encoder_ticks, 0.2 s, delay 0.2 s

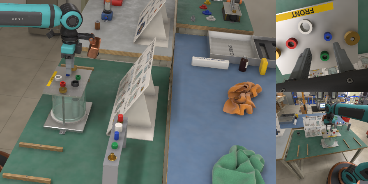R joints -7 -16 112 0 84 26, 486 55 984, -1 0 -100, 32 95 0, 42. Camera 334 -1427 1841, 24 80 -54, 97 -24 7
1965,1865,3327,2050,3004,2344,42

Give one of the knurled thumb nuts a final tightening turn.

2038,1841,3342,2048,3012,1862,42
